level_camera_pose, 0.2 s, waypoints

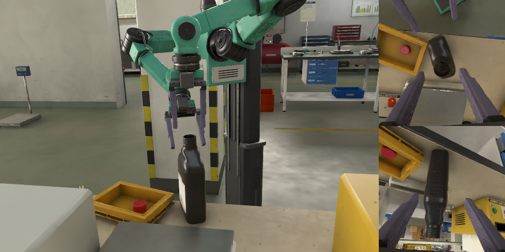R -18 329 900, 13 71 -70, 98 0 19, 80. L -11 239 801, 0 100 0, 100 0 -2, 60. Camera 503, -1 29 96, 100 4 0
R496582475513571430598500519080 L497560450500600500600500498060

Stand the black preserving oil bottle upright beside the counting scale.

R496582475513570430598500519080 L498566451500600500600500498062
